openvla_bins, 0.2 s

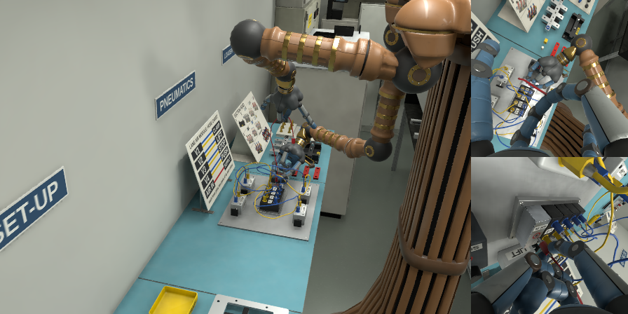R 197 88 2020, -55 78 -30, -38 -56 -74, 0, tips 0 32 135, 11 -1 179, 0 -25 86, -16 1 181. L 218 -173 1856, 13 52 85, 50 -77 40, 0, tips 0 7 165, 116 0 177, 0 -7 164, -123 0 175. Base. Camera 1071, 2 -90 -44

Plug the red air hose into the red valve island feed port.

128 130 128 128 128 128 0 128 128 128 128 128 128 128 128 128 128 128 128 128 130 129 128 128 128 0 128 128 128 128 128 128 128 128 128 128 128 128 128 128 128
